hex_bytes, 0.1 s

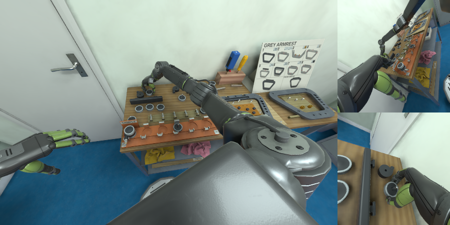R -135 535 601, 1 100 -1, -91 2 40, 45, tips 15 17 124, 24 77 126, 7 78 125, -10 40 66, -21 39 59. L -303 358 110, 20 95 23, -61 31 -73, 96, tips 15 12 123, 21 -106 124, 4 -106 125, -13 -107 122, -28 -104 102. Base. Head -30 52. Camera 554, 0 79 61, 100 0 0

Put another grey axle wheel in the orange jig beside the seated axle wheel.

800800800800800800B7C81888A7987FD7A37DC8007B27D8800800800800800800800800800800800800000800800800800800800800800800800800800800800800800800800800800
